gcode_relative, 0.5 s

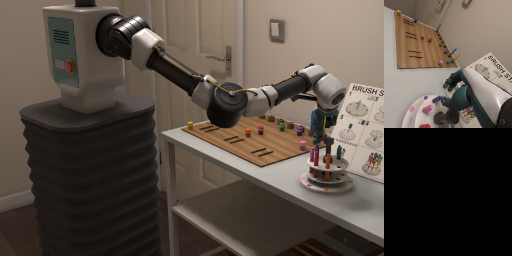R 484 -517 147, 8 8 -99, 83 55 11, 20, tips 15 29 124, 24 64 126, 6 64 125, -10 40 62, -22 40 55. Base. Camera -850 -1287 691, 67 67 -32, 70 -71 -3

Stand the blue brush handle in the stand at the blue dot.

G91 G1 X80.2 Y50.1 Z7.7 A-0.8 B-0.4 C-15.6 S19.7
M100 (ring) 0.1 -0.8 2.1
M100 (little) 0.1 -0.3 1.2
